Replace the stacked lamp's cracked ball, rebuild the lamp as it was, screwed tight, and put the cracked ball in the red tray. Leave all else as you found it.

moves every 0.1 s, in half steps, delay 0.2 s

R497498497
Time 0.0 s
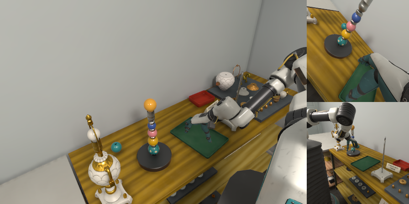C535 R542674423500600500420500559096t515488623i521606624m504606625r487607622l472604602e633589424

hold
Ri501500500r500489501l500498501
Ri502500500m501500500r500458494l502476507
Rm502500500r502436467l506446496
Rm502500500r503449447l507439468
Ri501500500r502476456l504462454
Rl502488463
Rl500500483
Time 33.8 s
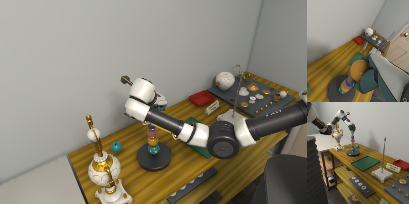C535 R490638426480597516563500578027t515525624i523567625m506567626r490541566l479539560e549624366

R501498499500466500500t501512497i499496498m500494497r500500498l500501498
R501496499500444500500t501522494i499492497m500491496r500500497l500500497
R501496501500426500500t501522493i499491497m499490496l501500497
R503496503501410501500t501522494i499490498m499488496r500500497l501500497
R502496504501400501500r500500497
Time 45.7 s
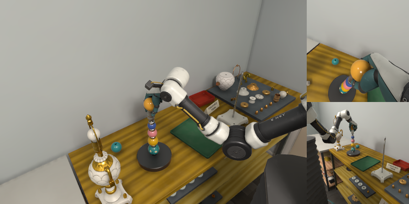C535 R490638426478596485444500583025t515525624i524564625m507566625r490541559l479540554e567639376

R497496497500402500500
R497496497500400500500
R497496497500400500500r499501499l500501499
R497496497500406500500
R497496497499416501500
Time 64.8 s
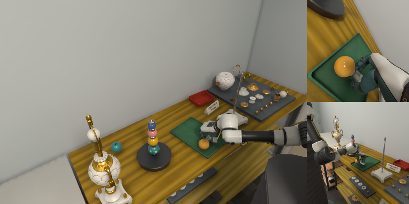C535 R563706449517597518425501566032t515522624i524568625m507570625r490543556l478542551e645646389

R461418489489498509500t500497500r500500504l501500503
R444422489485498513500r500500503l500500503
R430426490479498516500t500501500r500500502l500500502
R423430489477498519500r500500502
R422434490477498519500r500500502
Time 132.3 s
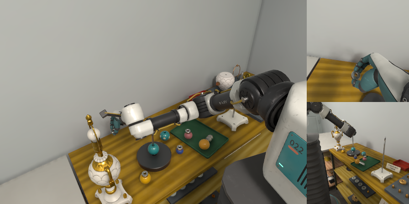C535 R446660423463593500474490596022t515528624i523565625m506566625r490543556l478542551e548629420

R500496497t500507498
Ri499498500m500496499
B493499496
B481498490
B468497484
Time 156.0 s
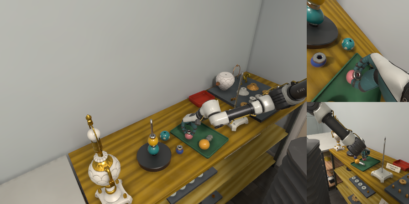C535 R538702458501600498419502559025t515527625i524566626m506568626r490540567l478539560e637636437

Ri499495499m500496499
Rr500500497l501500497
Rr500500497l501500497
Rm500496499r500500497
Rt501509498r500500497l500500498
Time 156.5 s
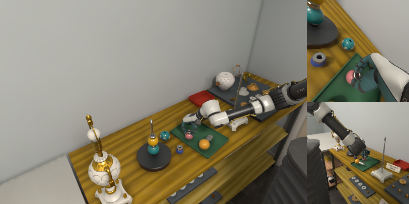C535 R538703458501600498419502559024t515527624i523564625m507566625r490540563l479539557e637636437

Rr500500497l500500498
R499498499l500500498
R497498497t501510498r500501497l500501498
R497500497l500501498
hold
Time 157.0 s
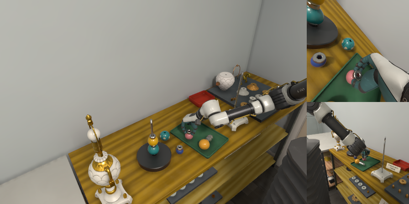C535 R538703458501600498419502559024t515527624i523564625m507566625r490540559l479539553e637636437

Rt501511498i500495499m499495499r499501499l500501499
hold
R499498499r500502499l500501499
R499496499t501508498i499498500
R499494499t501505499i499499500m500497499r500501501l500500501
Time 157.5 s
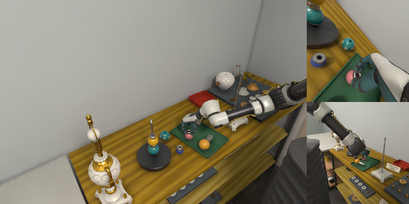C535 R538703458501600498419502559022t515528624i524563625m506566625r490541557l478541551e636636436

R501496493
R502496489t500505499i500496499m501496499r500500502l501499503
R501498490t500505499r500499502
R500502494
hold
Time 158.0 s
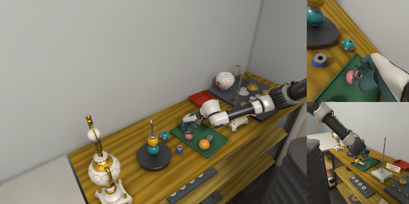C535 R538702457501600498419502559018t516530624i523562625m506564625r490542558l478541552e637636437

R500504497
hold
hold
R499500499
R499496499
R499490499
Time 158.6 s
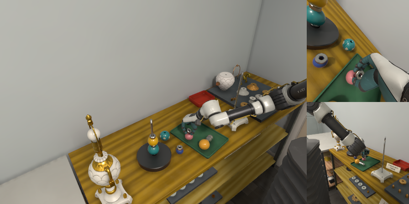C535 R538702457501600498419501559015t515532623i524560625m507563625r490541559l479540554e637636436

R502486504
R509488514t500504500i500498500m499497500
R518492525503498500500t500504499m499497499
R522498532t500497501i500502501m500501501r500499507l500499506
R523502534501500501500t500501500i500499500m500499500r500499506l500499505
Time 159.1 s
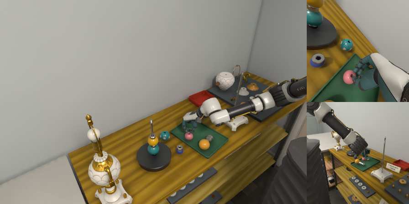C535 R540700460501600499419501558007t516536623i523558625m506559624r490541559l479540554e638631441

R521508533t500498501i500501500m500502501r500499505l500499504
R515510522501500501500t500504499i500498499m500498499r499500500l501500500
Rt499498501i500502501m500501501r500500501l500500501
Ri500502501
hold
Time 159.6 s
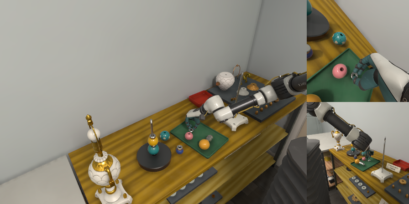C535 R544702468500600500419500558007t515536623i524558625m506559624r490540565l479539559e641627444

R499498501t500488500i500511500m500510500
R496502510t500481500i500518500m500518500
R494508516
R495514514
R498516509
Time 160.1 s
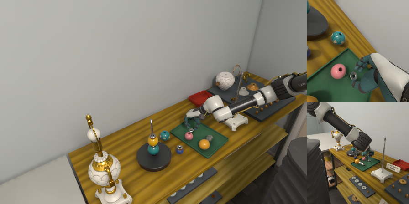C535 R544703470500600500419500558042t515519624i524575626m506576625r490540566l478539560e639628444

R497518503
R500520500
R500518497
R500514497
R500506497
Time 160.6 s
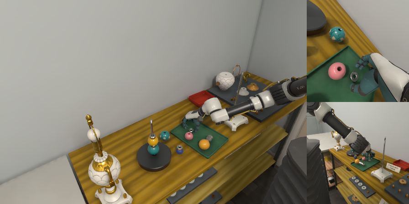C535 R543708471500600500419500558048t515515624i524578626m506578625r490540566l478539560e638632440

hold
hold
Rt500504500i500496500m500496500
Rt500513500i500488500m500488500
Ri500488500
Rt500511500i500487500m500488500
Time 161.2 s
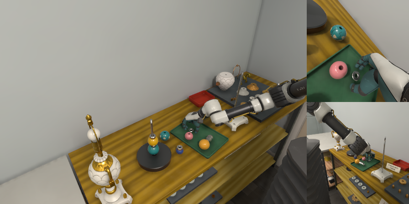C535 R543710471500600500419500558047t515516624i524577626m506578625r490540566l478539560e637634439

Rt500509500i500493500m500495500
Rt500497500m501500500
Rt501503499i499497499m500498499
Rt501508498i499495498m500495498r500500497l501500498
Rt501513497i499494498m500494498
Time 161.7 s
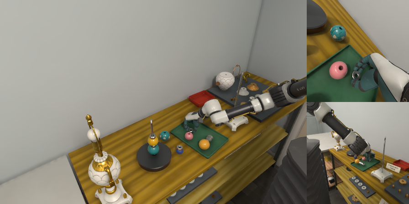C535 R543710471500600500419500558025t515526625i524565626m506567626r490540566l478539560e637634439

R500486500t501512497m500495498r500500497l501500497
R499468499t501513497i499493498m500494498r500500497l501500497
R495448493r500500497
R494432483r500500497l500500498
R487426464r500500497l500500498
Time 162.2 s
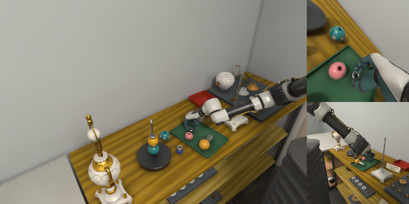C535 R543707471500600500419500558023t515527624i524565626m506565625r490540563l479539557e638631441

R481430444
R479448443r500501497l500501498
R481470453
R489498471
R495516485r499501499l500501499
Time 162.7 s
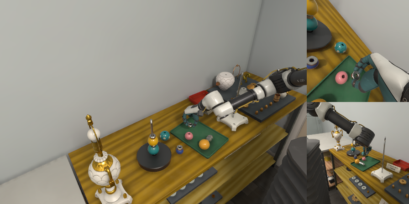C535 R539690460500600500419500559023t515527624i524564626m506565625r491540558l479540553e638623448

R498516493
R498506496
Rt502513497r500501499l500501499
hold
hold
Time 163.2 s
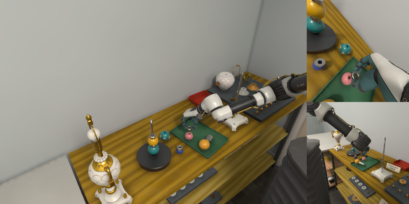C535 R538693457500600500419500558023t515527624i524564626m506565625r490541557l478541552e638628443

R500506497
R500516497
R498524496
R498524496
R500518497
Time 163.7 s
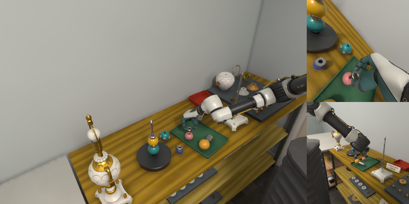C535 R538695457500600500419500558023t515527624i524564626m506565625r490542556l478542551e638630442

R499512499
R499508499
R499504499
R500502497
hold
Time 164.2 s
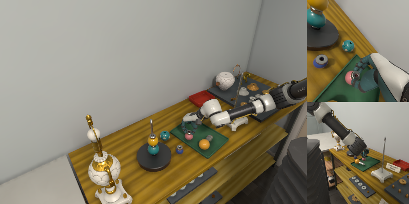C535 R538700457500600500419500558023t515527624i524564626m506565625r490542556l478542551e638635437

hold
hold
R501498499500506500500t501508498i500496499m500496499
R501498499500508500500t500501500i500499500m500499500
R499498499500510500500t500498500i500502500m500502500
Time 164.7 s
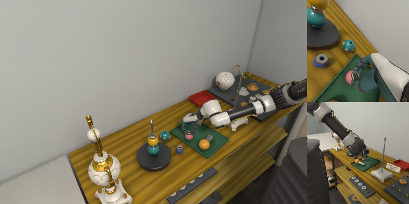C535 R538701456500600500419500559023t515527624i524564626m506565625r490542556l478542551e638636437

R499496499500510500500t500496500i499504500m500504500
R501498499499512504500t500493500i500510500m500508500r500499502l500499501
R501500499495516512500t500481500i500520500m500519500r500497503l500500503
R503504500491526519500i500518500m500518500r500499506l500499504
R504506501488534525500r500499504l501498506
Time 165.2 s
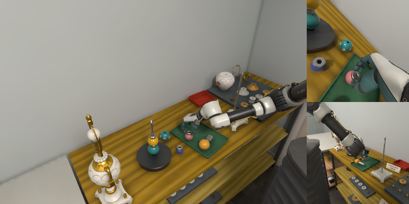C535 R538701456497600499426499567036t515521625i524572626m507572626r490541557l478542552e637637435

R507508501486538527500t500496499r500500503
R506506500486540530500r500500502l500499502
R506508500486540530500r500500502l500500502
R504508498487540529500r500500502
R504508498487538529500r500500502
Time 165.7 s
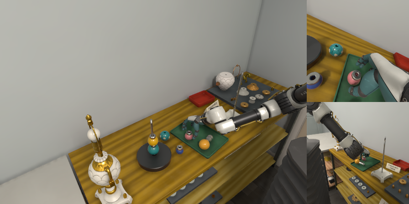C535 R539703457471595492453493588066t515506624i524587626m507587626r490540563l478540558e642639433

R504508498487538529500r500500502l501499501
R504510498487534526500
R501510499488530522500
R500514500493520513500
R499518499497508506500
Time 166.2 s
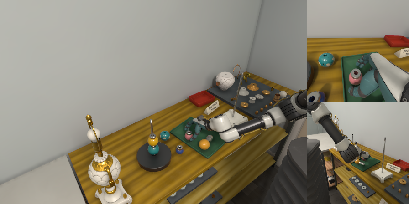C535 R539706457445584495487498599066t515506624i524587626m507587626r490540565l479539560e645643426

R500510497499502501500
R500502497
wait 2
Rt500508501i500496500m500494500
Rt500514501i500490500m500488500
Ri500489500m500488500
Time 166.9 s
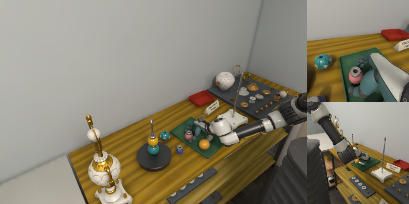C535 R539709457442581496494500600066t515506624i524587626m507587626r490540566l479539560e644646422

Rt500510500i500489500m500487500
Rt500499499i500498499m500499499
Rt501507498i500496499m500496498r500501499l500501499
Rt501518496i499493498m499493497r500500498l500500497
Rt502525494i499488498m499488497r500500497
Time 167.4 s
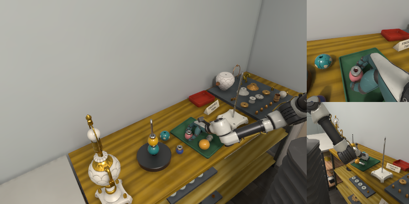C535 R539709457442581496494500600041t515518625i524575626m507573626r490540566l479539560e644646422

R500494497i499488498r500500497l501500497
R500484497t502523494i499486497m500486496r500500497l501501497
R499470499r500500497
R496450496t501516497i499490499m500490498r500500497l500500498
R487432491i498491499m500491498r500500497l500500498
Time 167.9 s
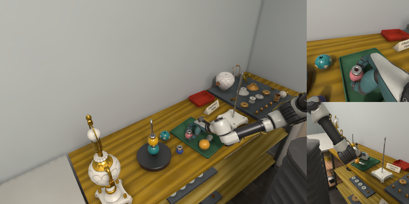C535 R539708457442581496494500600037t515521624i524574625m506573625r490540562l479539556e645645423

R469420480t502519496i498490498m500490497l500500498
R454418471t502522494i498489497m500489496r500501498l500501498
R442418463t502525494i499487497m500488496
R438420459l500501499
R435418459r499501499l500501499
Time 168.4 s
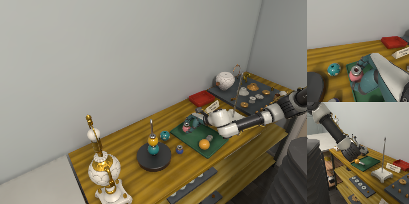C535 R532688453442581496494500600037t515521624i524573625m506572625r491540558l479540552e640643428

R436420460
R439420460500498500500
R438420459m499488496r500502499
R438420459
R438420459
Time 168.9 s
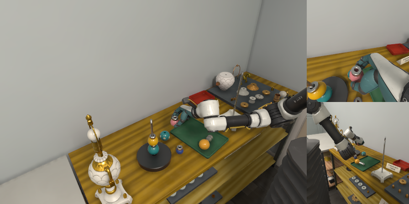C535 R515667442442581496493500600037t515521624i524573625m507572625r490541557l478541551e620649417

R439420460
R439420460501500501500
R445426463
R453436468
R464458475
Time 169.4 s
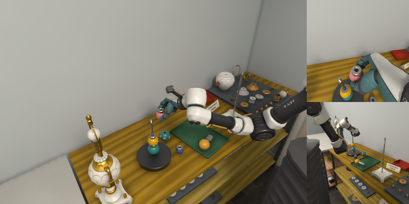C535 R499647432442581496493500600037t515521624i524573625m506572625r490543556l478541551e599648404

R475484483
R487504491
R497514494
R503510497
hold
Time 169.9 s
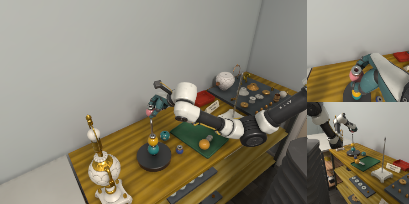C535 R490640426442581496493500600037t515521624i524573625m506572625r490543556l478541551e587644395

Rt502521495i498489498m500489497
Rt502516496i498491498m500491497
hold
hold
hold
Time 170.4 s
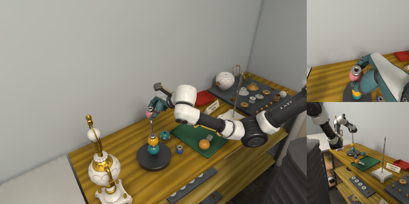C535 R490641426442581496493500600037t515521624i524573625m506572625r490543556l478541551e588645395

R504494498
hold
hold
hold
R501504496
R500514494
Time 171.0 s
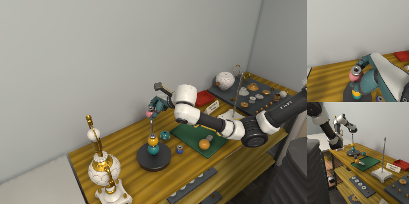C535 R490641426442581496493500600037t515520624i523573625m506572625r490543556l478541551e588645395

R501520496
R503520497
R503520497
R503522497t500517497m500492498
R503522497
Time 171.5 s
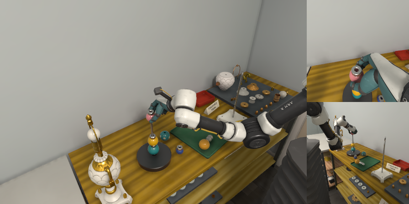C535 R490646426442581496493500600037t515520624i523573625m506572625r490543556l478541551e590646394

R503520497
R503520497
R503520497
R503522497
R503522497t501518496m500491497
